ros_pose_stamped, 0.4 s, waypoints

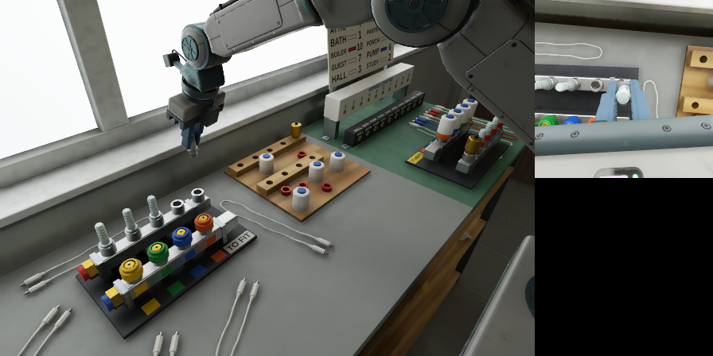R 759 160 213, 35 5 -94, 16 -99 0, 15. Base. Camera 189 502 571, 57 -58 -58, -71 -70 0
pose: {position: {x: 0.7595, y: 0.1597, z: 0.2125}, orientation: {x: -0.981, y: -0.078, z: -0.179, w: 0.014}}
gripper: {position: 0.0146}
base: {forward: 0.0000, left: 0.0000, turn_left: 0.000}

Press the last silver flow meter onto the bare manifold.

pose: {position: {x: 0.7478, y: 0.2246, z: 0.1801}, orientation: {x: -0.977, y: -0.109, z: -0.180, w: 0.023}}
gripper: {position: 0.0000}
